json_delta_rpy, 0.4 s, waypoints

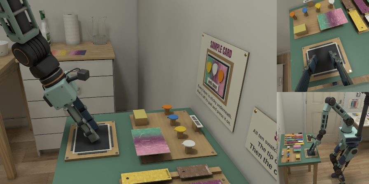R 507 145 34, 46 2 -89, 3 -100 -1, 50. Camera 564 -470 428, 12 90 -41, 99 -13 1

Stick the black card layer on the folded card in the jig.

{"arm": {"position": {"x": 0.0, "y": -0.1, "z": -5.8}}}
